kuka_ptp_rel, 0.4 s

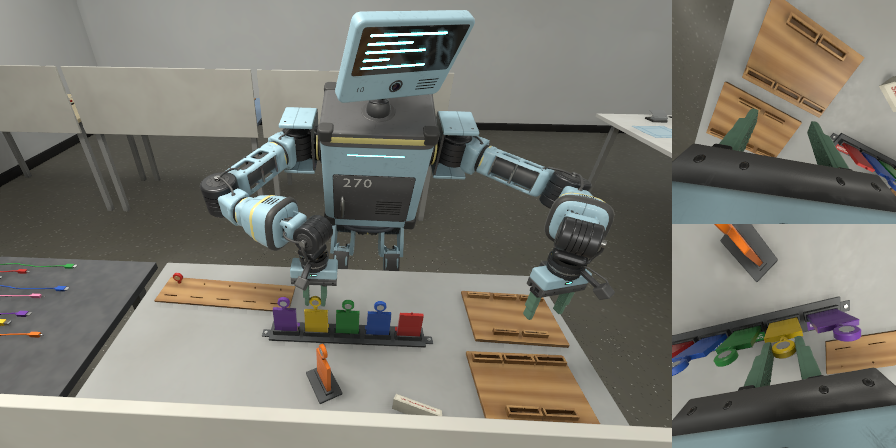R joints 102 33 -86 98 83 -90 63, 498 -145 139, 0 0 -100, 3 -100 0, 31. L joints 99 55 -70 85 82 -99 45, 542 394 195, 0 0 -100, 29 -96 0, 70. Torso joints 454. Base. Camera 1160 -48 816, -83 -6 -55, -7 100 1

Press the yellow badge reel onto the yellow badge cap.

R: PTP_REL {A1 -0.64, A2 -0.38, A3 -2.17, A4 -1.03, A5 -0.84, A6 2.32, A7 -0.35}
R: GRIP(21.5)
L: PTP_REL {A1 0.28, A2 -0.25, A3 0.04, A4 -0.37, A5 -0.03, A6 -0.19, A7 -0.13}
SET_torso({t1 -1.3})
